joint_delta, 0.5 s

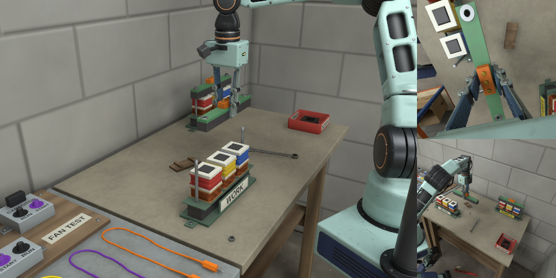R joints 41 35 82 95 -36 82 -68, 473 126 186, 1 -1 -100, 91 41 1, 29. Torso joints 221. Base. Camera -319 717 530, 76 -51 -40, -56 -83 0

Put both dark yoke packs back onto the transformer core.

R507411613563583502611471 B500500500
